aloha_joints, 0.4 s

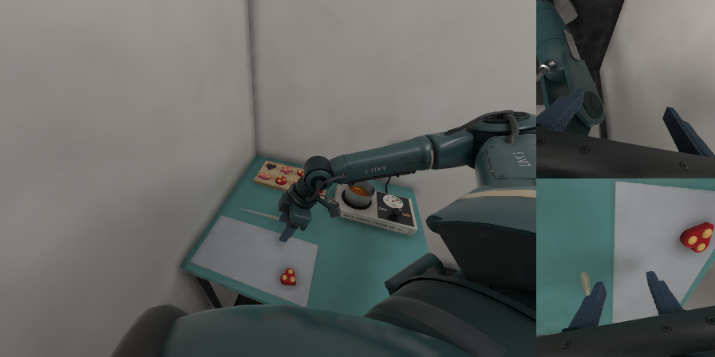R joints 84 68 -110 123 -101 52 -5, 369 -220 857, 10 30 -95, -87 48 6, 57. L joints -54 -2 16 81 -66 20 -155, 42 291 546, 58 -4 -81, 51 79 33, 110. Torso joints 407. Base. Head -27 43. Camera 104 -37 1341, 66 -33 -68, -45 -89 0
[-0.943, -0.043, 0.276, 1.419, -1.152, 0.342, -2.713, 1.00, 1.471, 1.186, -1.920, 2.140, -1.766, 0.915, -0.086, 0.52, 0.407, 0.000, 0.000, 0.000, -0.465, 0.743]

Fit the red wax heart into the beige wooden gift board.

[-0.944, -0.042, 0.275, 1.421, -1.153, 0.341, -2.710, 1.00, 1.424, 1.298, -1.971, 2.351, -1.783, 0.898, -0.518, 0.52, 0.406, 0.000, 0.000, 0.000, -0.463, 0.740]
